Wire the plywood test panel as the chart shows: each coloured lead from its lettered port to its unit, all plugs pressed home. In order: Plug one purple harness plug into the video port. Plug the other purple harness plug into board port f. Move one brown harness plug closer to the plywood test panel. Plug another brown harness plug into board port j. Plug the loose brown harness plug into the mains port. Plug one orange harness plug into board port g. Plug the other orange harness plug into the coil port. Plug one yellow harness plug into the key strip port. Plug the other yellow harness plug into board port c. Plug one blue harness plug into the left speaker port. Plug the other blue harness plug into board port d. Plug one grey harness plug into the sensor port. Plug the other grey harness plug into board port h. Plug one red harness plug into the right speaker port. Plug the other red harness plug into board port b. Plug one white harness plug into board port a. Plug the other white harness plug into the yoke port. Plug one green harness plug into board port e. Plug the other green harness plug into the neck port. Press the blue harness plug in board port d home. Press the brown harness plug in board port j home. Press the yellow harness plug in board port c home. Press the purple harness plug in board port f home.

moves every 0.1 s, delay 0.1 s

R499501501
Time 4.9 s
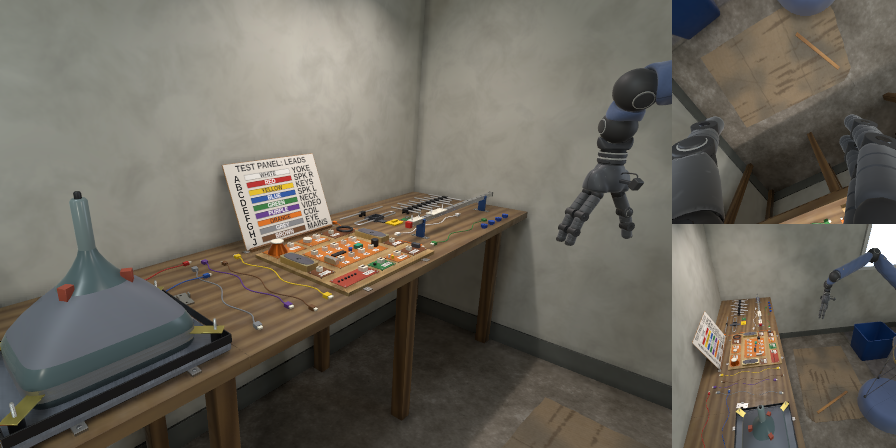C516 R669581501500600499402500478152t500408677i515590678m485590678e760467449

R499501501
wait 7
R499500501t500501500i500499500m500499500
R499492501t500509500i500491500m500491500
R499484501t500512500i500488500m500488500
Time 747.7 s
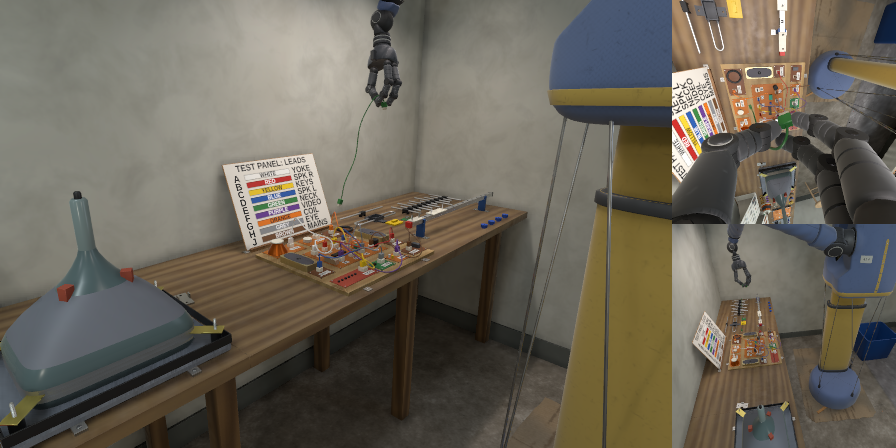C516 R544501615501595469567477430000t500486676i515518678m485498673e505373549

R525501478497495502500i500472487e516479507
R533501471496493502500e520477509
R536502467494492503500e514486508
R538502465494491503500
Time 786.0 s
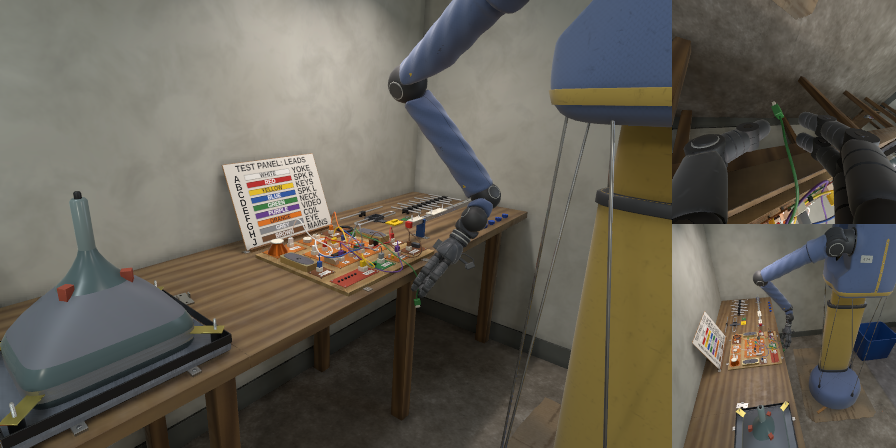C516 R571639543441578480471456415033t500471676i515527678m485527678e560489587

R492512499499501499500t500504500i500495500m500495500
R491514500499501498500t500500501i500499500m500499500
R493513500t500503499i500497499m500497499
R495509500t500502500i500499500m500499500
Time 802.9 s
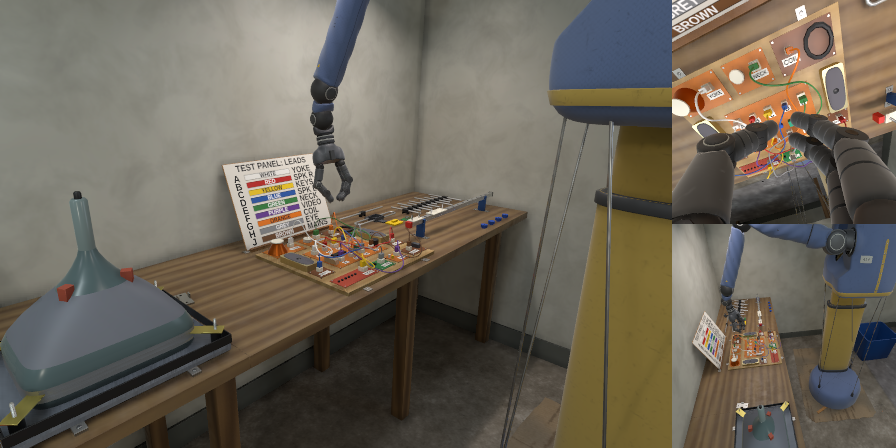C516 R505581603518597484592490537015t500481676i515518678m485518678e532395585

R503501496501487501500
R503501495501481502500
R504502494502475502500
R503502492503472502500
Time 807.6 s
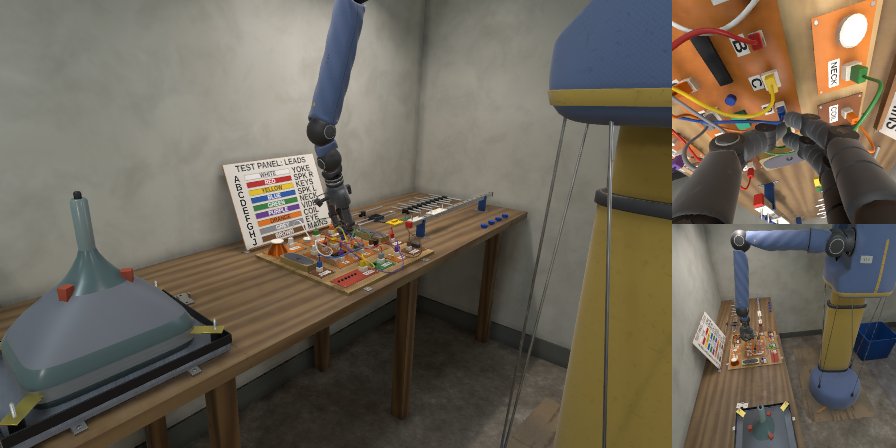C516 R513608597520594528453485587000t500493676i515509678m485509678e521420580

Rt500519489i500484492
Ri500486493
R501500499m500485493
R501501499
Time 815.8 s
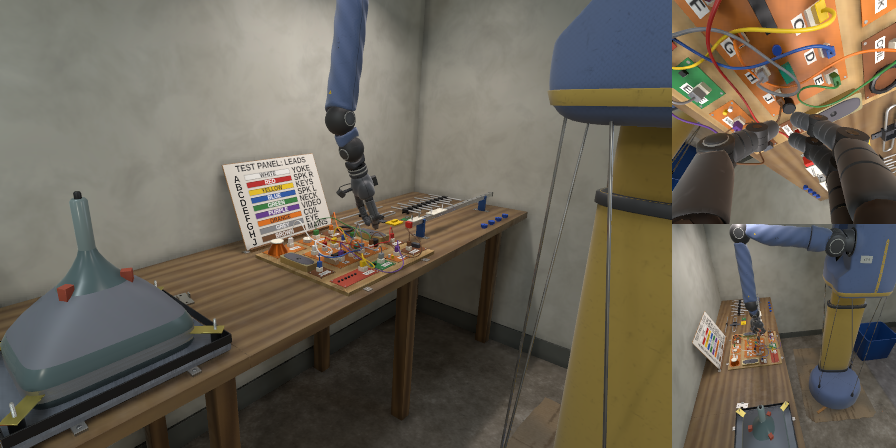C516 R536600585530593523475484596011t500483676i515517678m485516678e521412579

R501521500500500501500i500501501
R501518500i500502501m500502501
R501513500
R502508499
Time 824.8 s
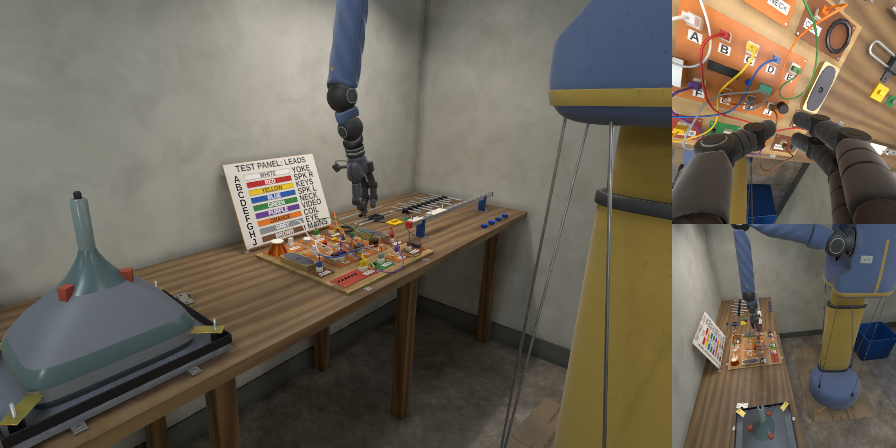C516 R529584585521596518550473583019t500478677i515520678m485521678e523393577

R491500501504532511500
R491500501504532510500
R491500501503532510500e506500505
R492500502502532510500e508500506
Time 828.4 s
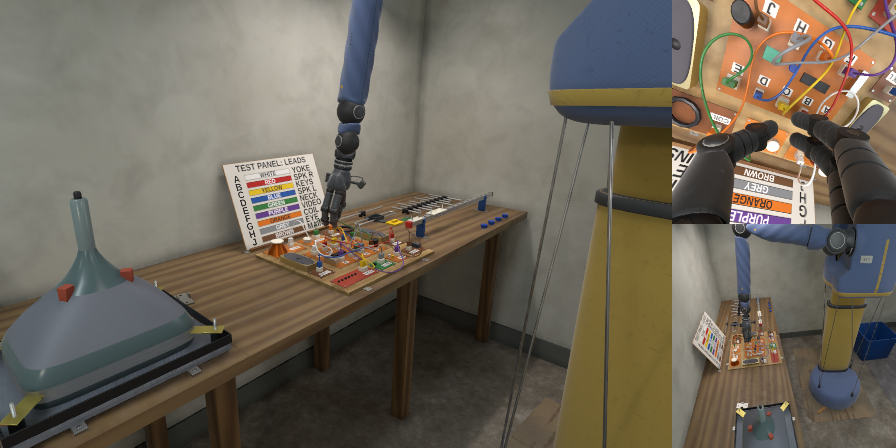C516 R503600589483598500464494407012t500482676i515517678m485518677e532406587

R501520499t500499500i500501500m500501500
R501517499t500498501i500501501m500501501
R501512500i500502501
R501507500
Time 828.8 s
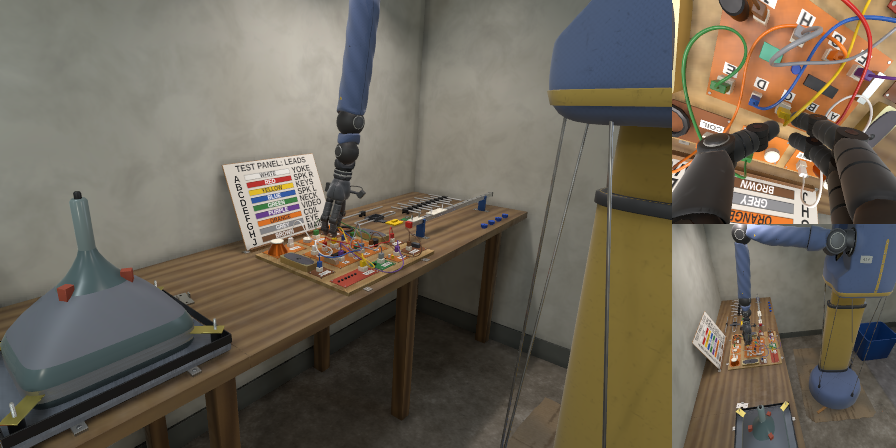C516 R503607589483599500465494407013t500482676i515517678m485518678e530412587

R501503500
R501502499
hold
hold
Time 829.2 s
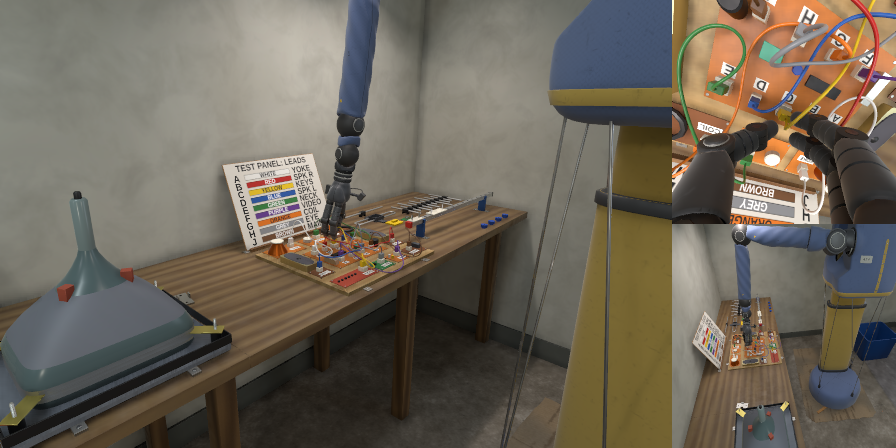C516 R503608589483598500465494407014t500481677i515518678m485518678e529414586

Rt500504500i500496500m500495500
Rt500505500i500495500
Rt500505500i500495500m500494500
Rt500505500i500495500m500494500
Rt500505500i500495500m500494500
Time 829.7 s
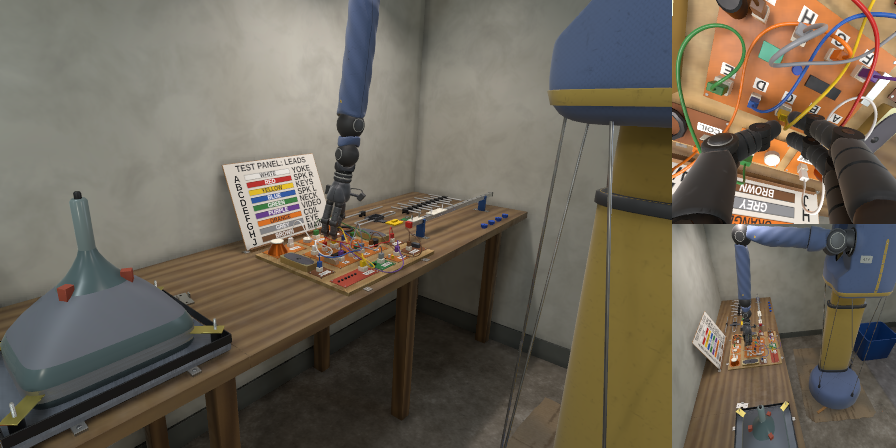C516 R503608589483598500465494407004t500486677i515513678m485513678e529414586

Rt500505500i500495500m500495500
R501500500t500505500i500494500m500494500
Rt500505500i500494500m500494500
Rt500505499i500493499
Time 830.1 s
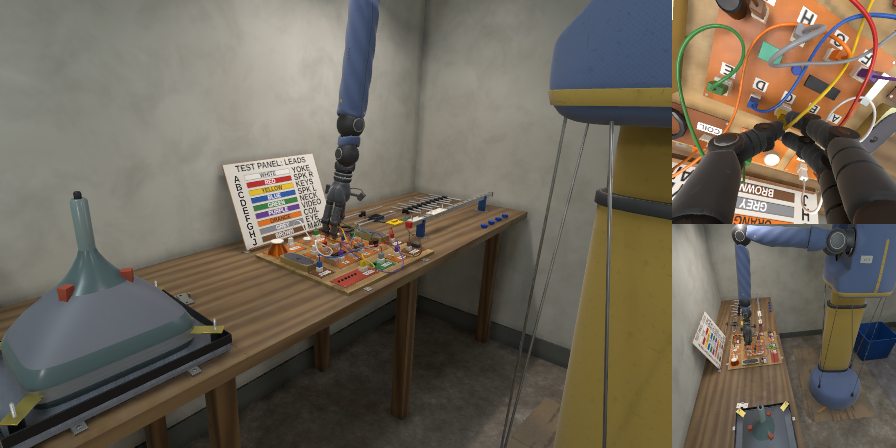C516 R503608589483598500464494407000t500491677i515510679m485506679e529413586

Rt500506497i500494497m500495498
Rt500515493i500486494m500488495
Rt500523487i500480490m500482490
R501502500t500525486i500478490m500481490
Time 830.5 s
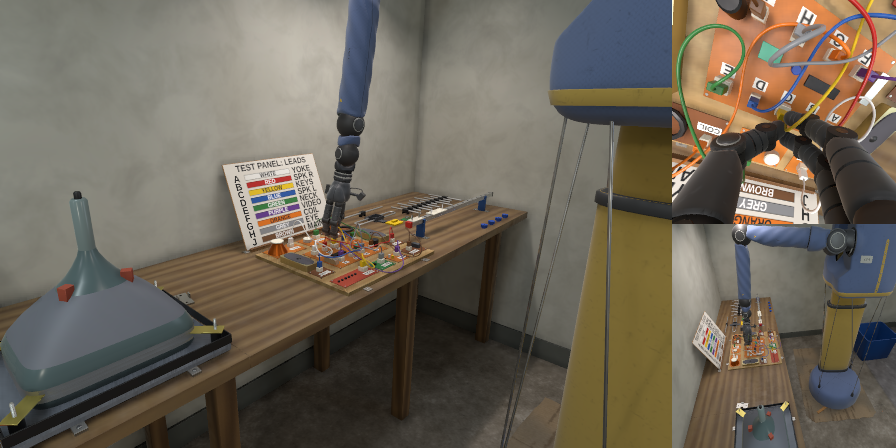C516 R503608589483598500464494407000t500493677i515508679m485503678e529413586

R501503500
R501504500i500480491
R501500500
hold
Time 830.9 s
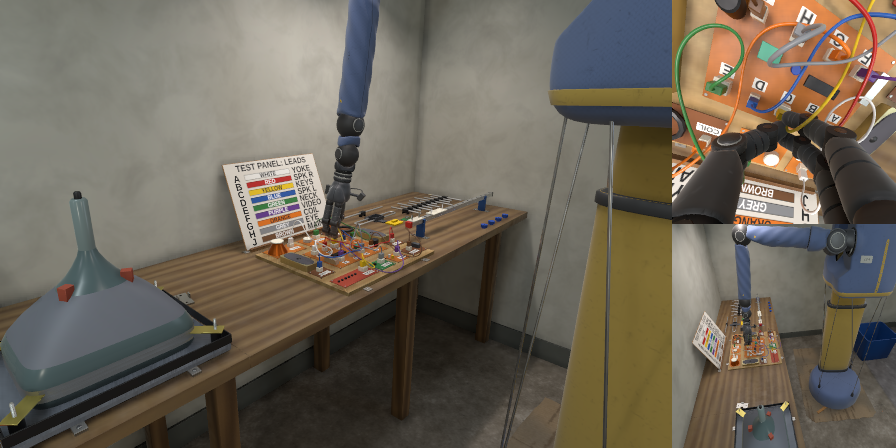C516 R502608588483598500464494407000t500494676i515506678m485502678e529414586

hold
hold
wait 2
R501501500t500521489i500483492m500484492
R502503500t500523487i500482491m500483491
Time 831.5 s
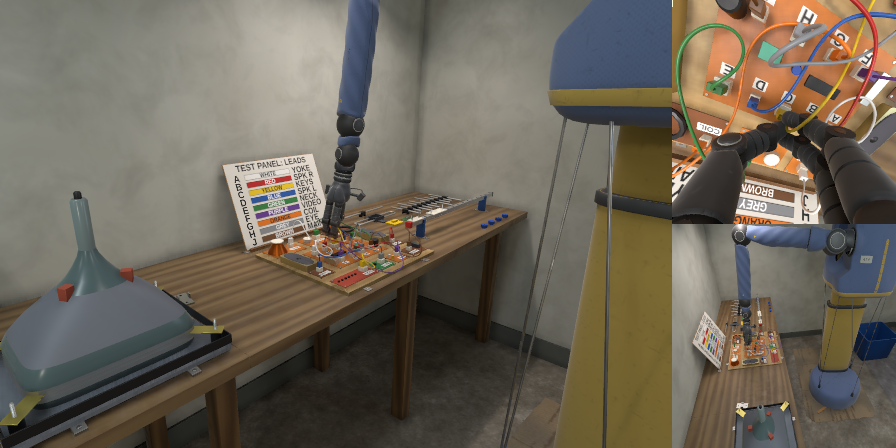C516 R502608589483598500465494407000t500494676i515506678m485502678e529414586

R502504500t500525486i500480490m500481490
R501505500t500527484i500478489m500480489
R500506500
R500507500
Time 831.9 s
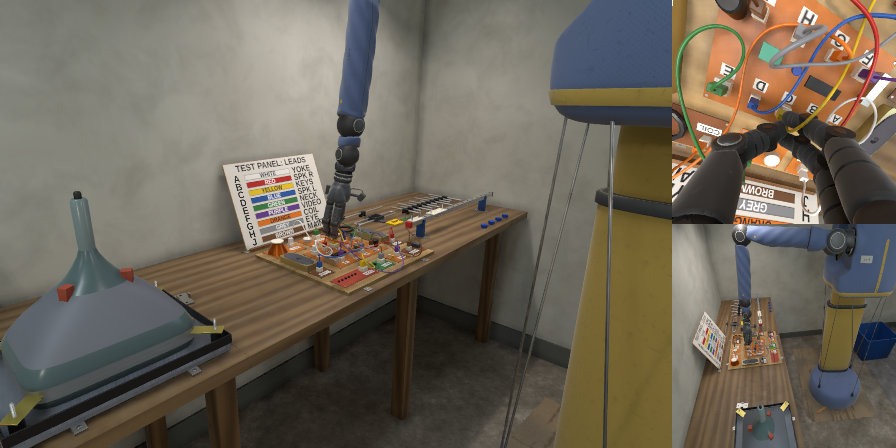C516 R503608589483598500464494407000t500494676i515506678m485502678e529414586

hold
hold
R501508500
R501509500
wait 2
R501507500
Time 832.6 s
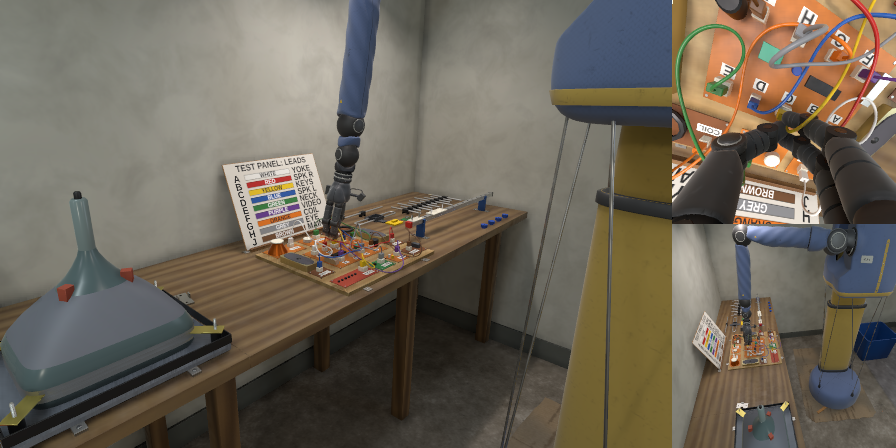C516 R503609589483599500464494407000t500494676i515506678m485502678e529415586

R501504500
R501502500
R501500500t500526485i500479489
R501499500t500517490i500486493m500488493
R501498500t500500497i500500498m500504498
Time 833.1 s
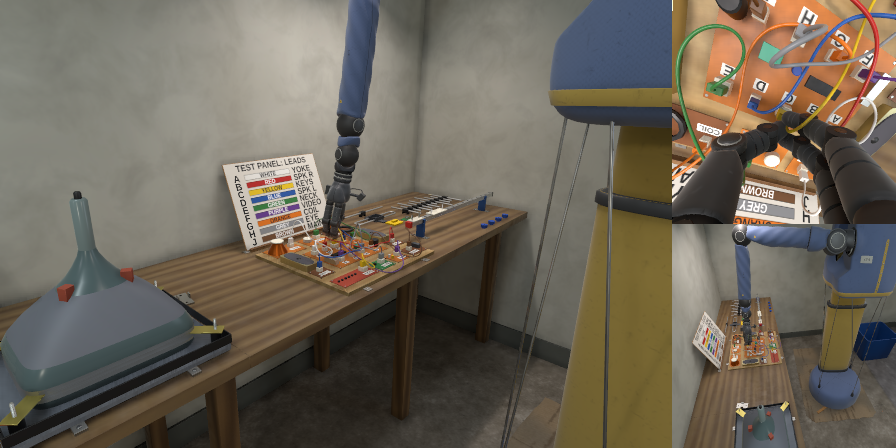C516 R503608589483599500464494407000t500494676i515506678m485502678e529414586

R501497500t500488500i500510500m500514500
R501496499t500486501i500512501m500514501
Rt500486502i500511501
R501499499t500495501i500506501
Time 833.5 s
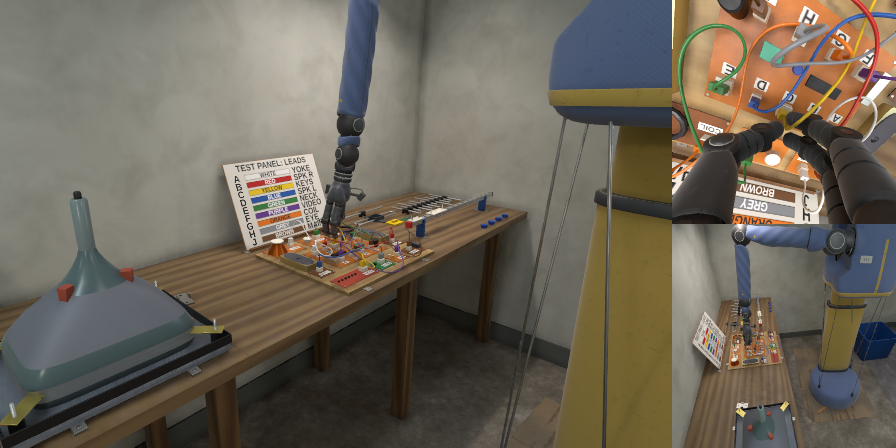C516 R503607589483598500464494407009t500483676i515516678m485514678e530413586

Ri500501500
Rt500502500m500501500
hold
Ri500499500
R501499499
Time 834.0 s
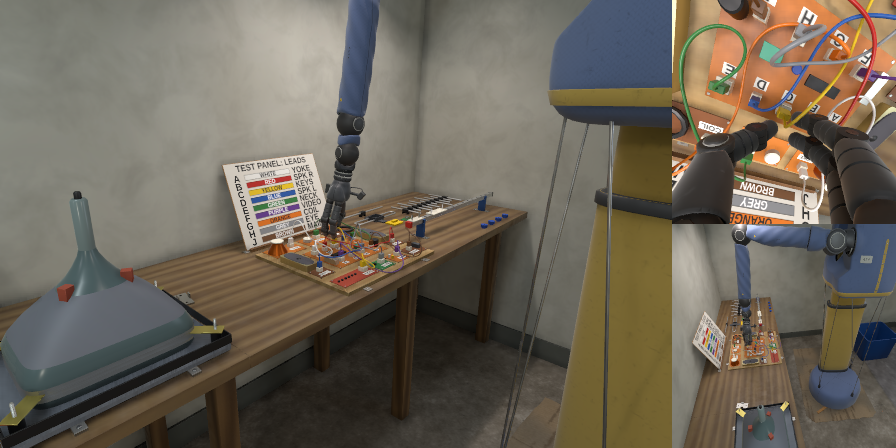C516 R503607589483598500465494407014t500481677i515518678m485517678e530413586

R501496500
R501491500
R502483500
R501475499
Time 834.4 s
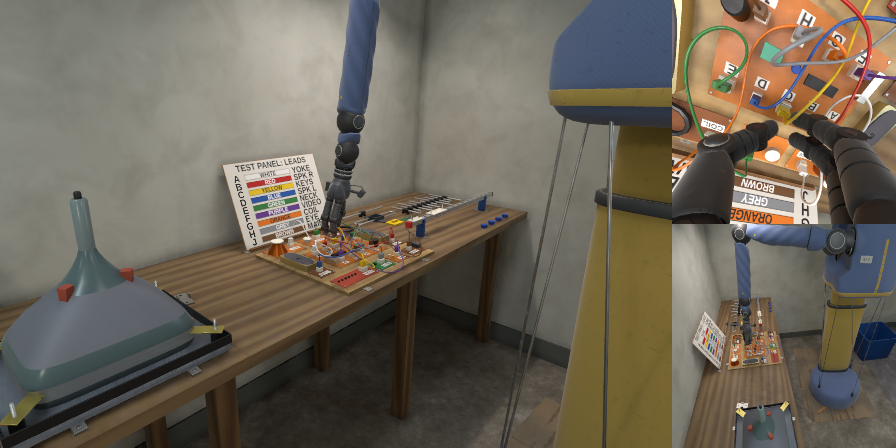C516 R503605589483598500465494407014t500481677i515518678m485517678e530411587

R501467499
R501465499
R501467500499501500500
R500474499
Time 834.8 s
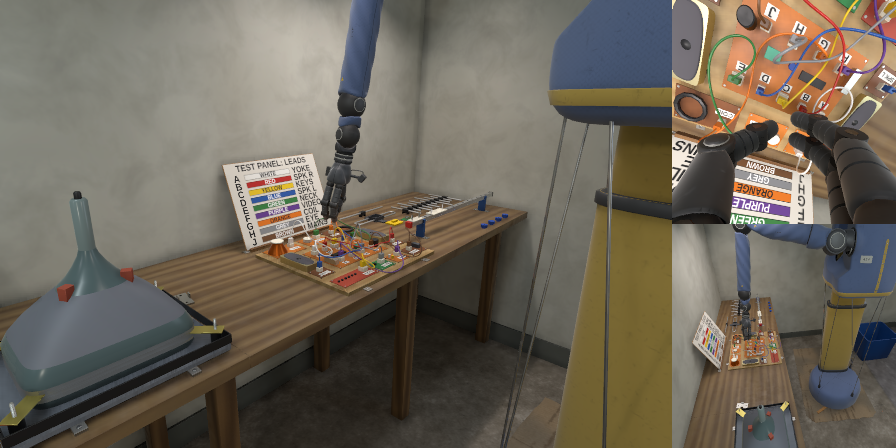C516 R503590589482598500464494407014t500481677i515518678m485517678e535396587

R501482499
R501490500
hold
hold
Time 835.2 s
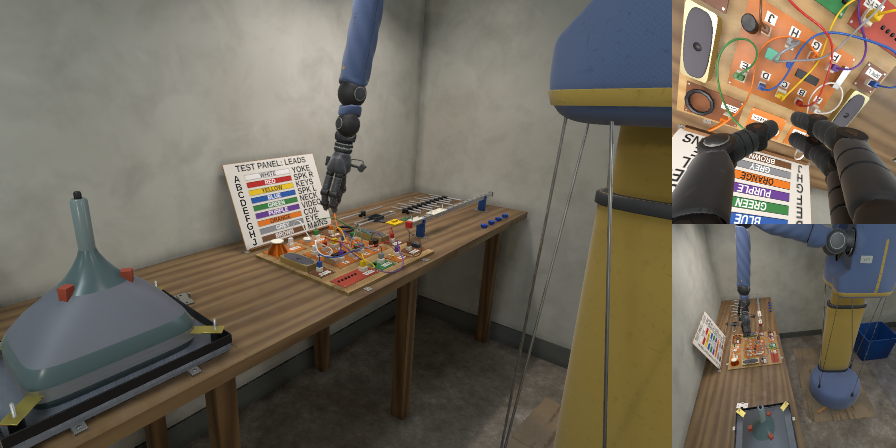C516 R503584589482598500464493407014t500481677i515518678m485517678e537391587

hold
R502500495500496500500t500497500i500503500m500503500
R503500489501492500500
R504500481501487499500
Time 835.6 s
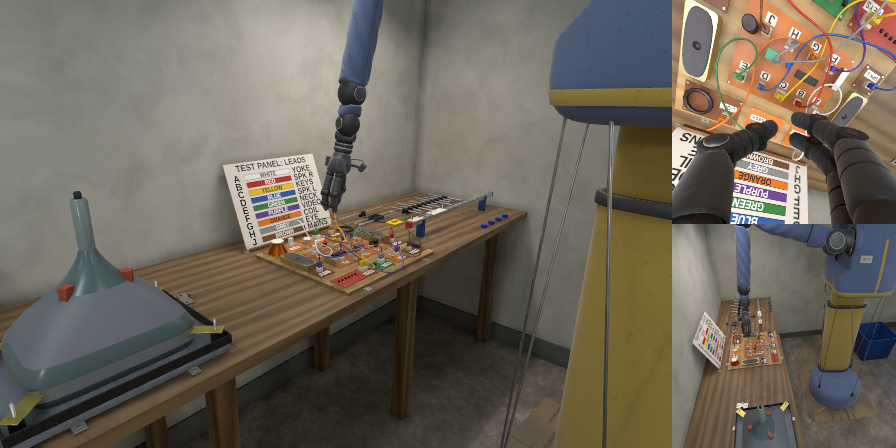C516 R503585587483598499469494405017t500479677i515520678m485519678e537391587

R505500474501482499500
R506500465500475498500
R507500459500471498500
R507501458500470499500e496506499
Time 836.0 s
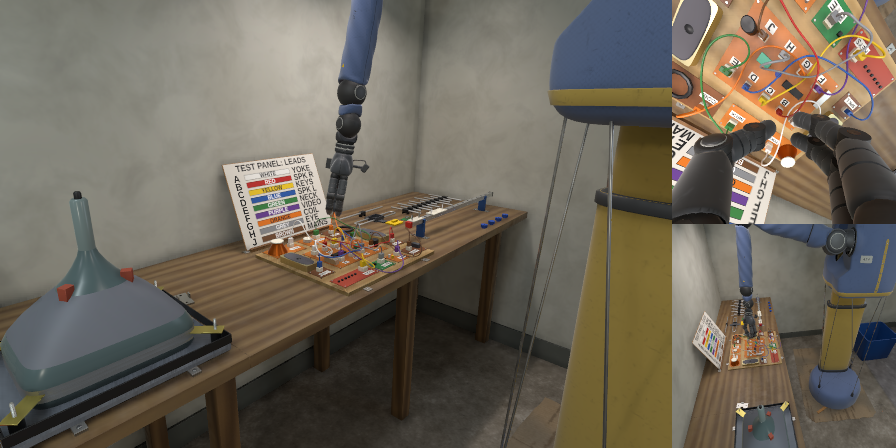C516 R505584573486599495501495400019t500478677i515521678m485520678e535391586

R506504459500471499500
R506510466500476499500
R505517474500482499500
R503521484500489500500
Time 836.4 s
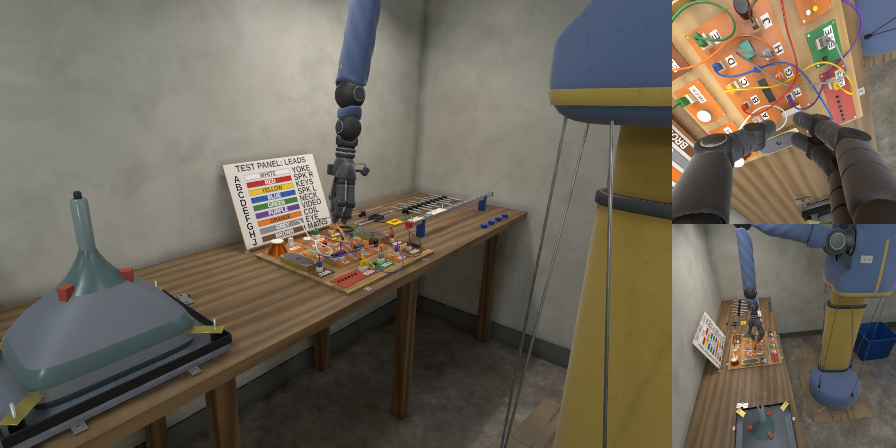C516 R507588559490599491536495407019t500478677i515521678m485520678e533396586

R502523491500494500500
R502519497
R502513498
R501506500
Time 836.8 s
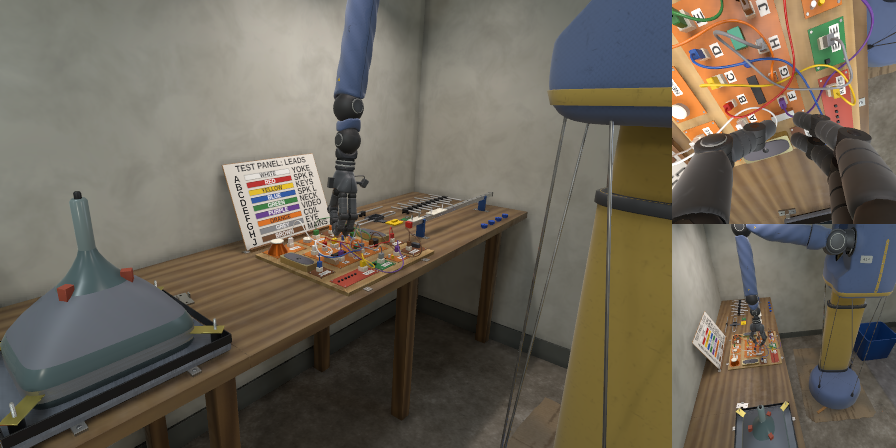C516 R507596557491599490541495409019t500478677i515521678m485520678e530403585

hold
hold
hold
R502505500t500503499i500497499m500498499
R502510500t500510497i500492498m500493498
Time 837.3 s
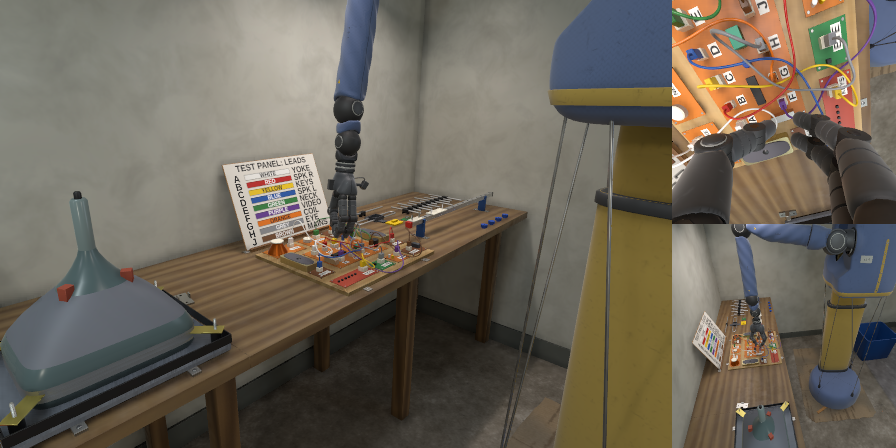C516 R507597557490599490541495409019t500479677i515520678m485520678e529404585

R502517500499500500500t500504499i500497499m500497499
R502520500t500510496i500492497m500492497
R502520500t500496502i500502501m500502501
R501517500t500496502m500502502
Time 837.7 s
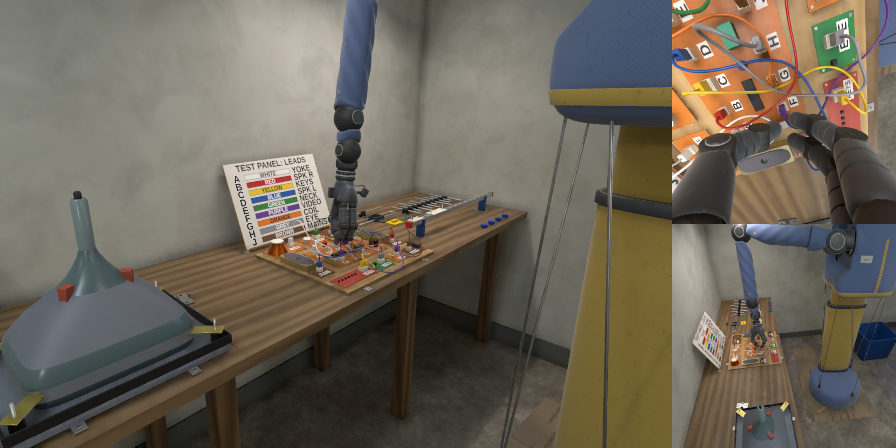C516 R508605557491599489541494409004t500487674i515514676m485514676e527412585

R501512500
R501508499
hold
hold
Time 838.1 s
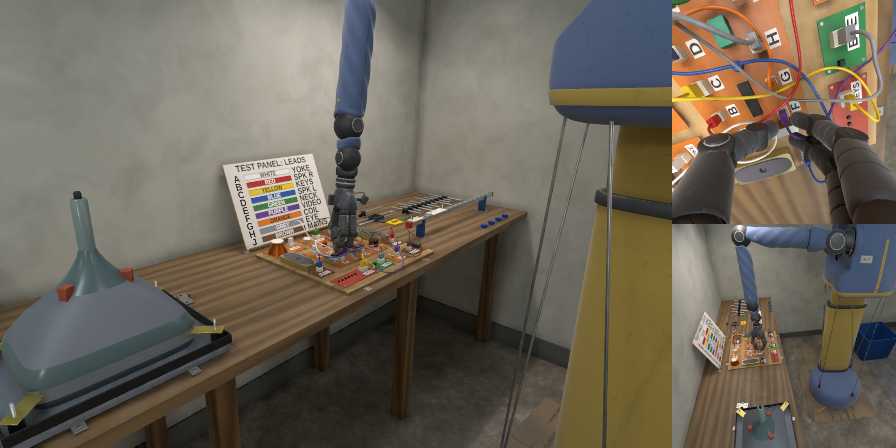C516 R508608557491599489541494409013t500482676i515517678m485517678e526415584

hold
Rt500505500i500495500m500494500
hold
Rt500505500i500495500m500494500
Rt500505500i500495500m500494500
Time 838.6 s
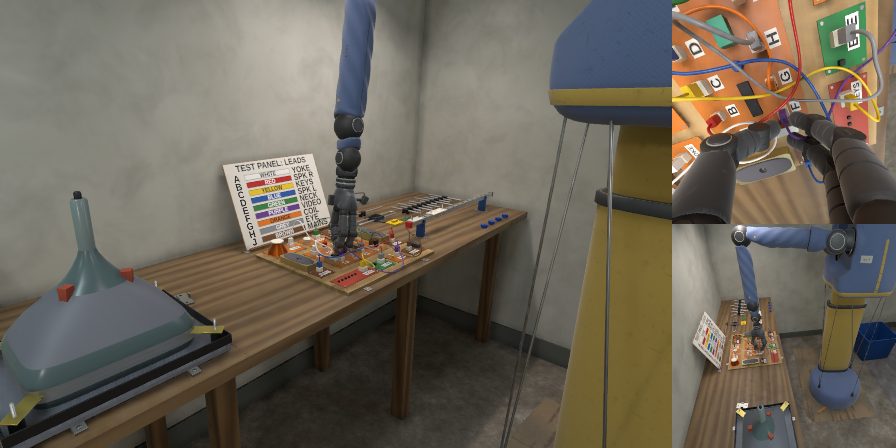C516 R508608557491599489541494409004t500486676i515514678m485513678e526415584

Rt500505500i500495500m500494500
Rt500505500i500495500m500494499
Rt500505500i500495500m500494499
Rt500505500i500494500
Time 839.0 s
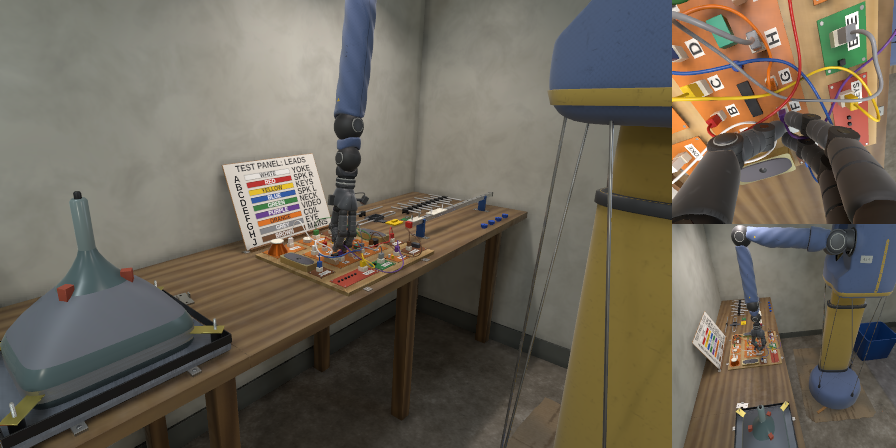C516 R508608557491599489541494409000t500491677i515509679m485506678e526415584

Rt500503500i500496500m500499500
Rt500510495i500491496m500492497
Rt500519490i500484492m500485493
R501501500t500526486i500479489m500480490
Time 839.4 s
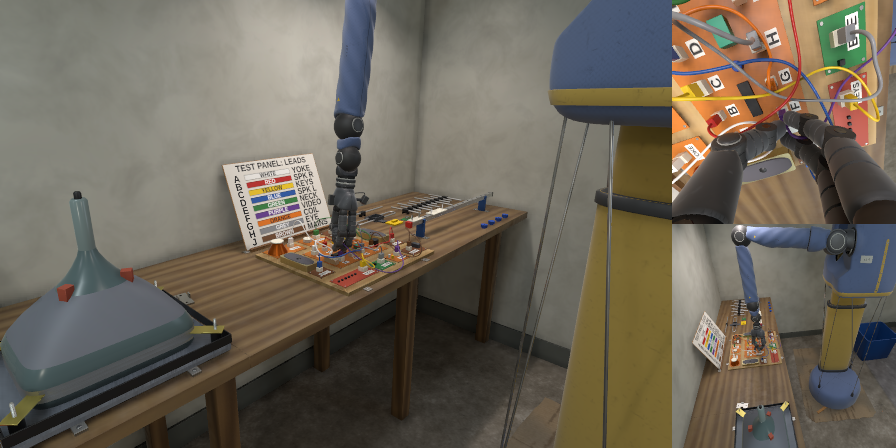C516 R508608557491599489541494409000t500493677i515507679m485504678e526415584

R501502500t500521489i500482491m500484492
R501503500t500516491i500486493m500487494
R501503500
R501503500t500517491i500485493
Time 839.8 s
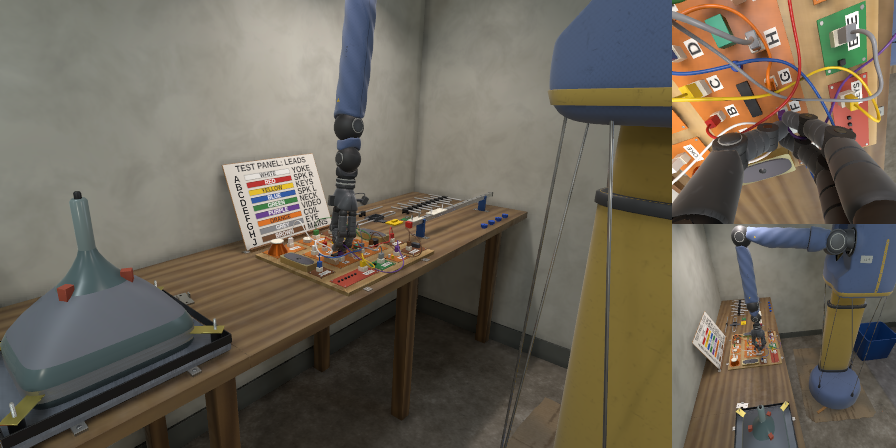C516 R508609557491599489541494409000t500494676i515506678m485503678e526416584

R501500500m500486493
Rt500518491i500484493
Rt500519490m500485493
Rt500520489i500483492m500485492
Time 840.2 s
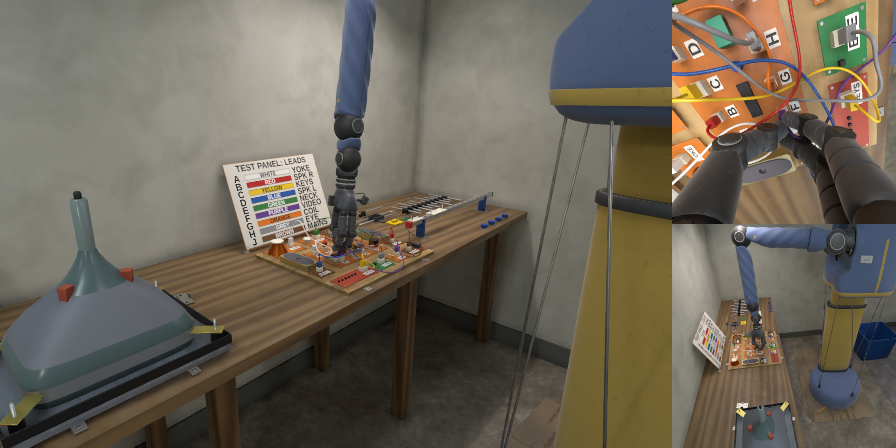C516 R508609557491599489541494409000t500494676i515506678m485503678e526415584

Ri500482492m500484492
Rt500521488i500482491
R501501500t500522488i500481491m500483492
R501503500t500522487m500483491
R501505500t500523487i500480490m500482491
R501506500t500524486m500482490
R501506500i500479490m500481490
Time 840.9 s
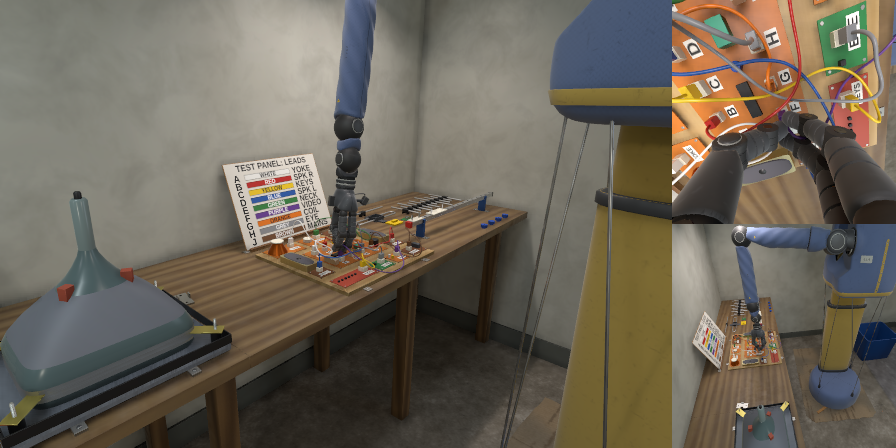C516 R508609557491599489541494409000t500494676i515506678m485502678e526416584

Rt500525485i500479489
Rt500526485i500478489m500480490
Rt500526484m500480489
hold
R500506499
R500508499
hold
